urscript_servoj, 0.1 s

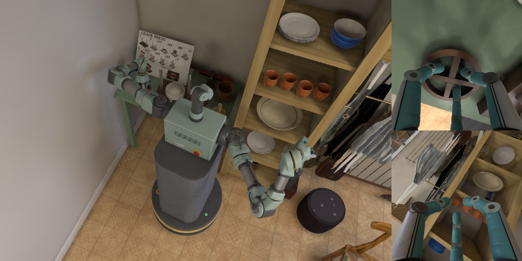R joints 97 140 -26 120 155 -114 -48, 86 -539 511, 78 -27 -56, 26 96 -11, 30, tips 0 -23 147, 20 11 147, -20 11 147. L joints 77 79 -103 85 -112 76 -40, 390 569 17, 0 0 -100, 90 -43 0, 43, tips 0 17 147, 31 -18 147, -31 -18 147. Torso joints 337. Base. Camera -810 -315 1713, 51 19 -84, 43 -90 6
servoj([1.6872, 2.4390, -0.4567, 2.0947, 2.7114, -1.9973, -0.8365]) # right
rq_move(201) # right
set_thumb([0.000, -0.023, 0.147]) # right
set_index([0.020, 0.011, 0.147]) # right
set_middle([-0.020, 0.011, 0.147]) # right
servoj([1.3472, 1.3772, -1.7909, 1.4911, -1.9530, 1.3259, -0.6926]) # left
rq_move(178) # left
set_thumb([0.000, 0.017, 0.147]) # left
set_index([0.031, -0.018, 0.147]) # left
set_middle([-0.031, -0.018, 0.147]) # left
set_torso([0.337])
set_base([0.000, 0.000, 0.0000])

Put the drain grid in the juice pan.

set_index([0.020, 0.012, 0.147]) # right
set_middle([-0.020, 0.012, 0.147]) # right
servoj([1.3476, 1.3777, -1.7907, 1.4921, -1.9535, 1.3263, -0.6924]) # left
rq_move(195) # left
set_thumb([0.000, 0.012, 0.147]) # left
set_index([0.026, -0.015, 0.147]) # left
set_middle([-0.027, -0.016, 0.147]) # left
set_base([0.000, 0.000, -0.0001])
